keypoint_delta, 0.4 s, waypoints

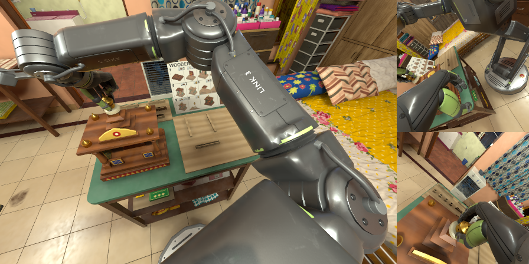R -302 280 380, 7 99 11, -28 -8 96, 20, tips 14 28 124, 24 62 125, 6 64 126, -10 41 63, -21 39 57. L -432 311 45, 1 100 -2, -94 0 -35, 33, tips 15 -23 124, 24 -71 125, 6 -71 126, -10 -40 66, -21 -39 60. Base. Head -34 48. Camera 1349, 0 74 67, 100 0 0

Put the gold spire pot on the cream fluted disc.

R500498499499499505502500497t500501499i500499500m500498499r500500500l500500500 L500500500505500501496500498t501499500i500501500m500500500r500500500l500500499 B500500500 E501500
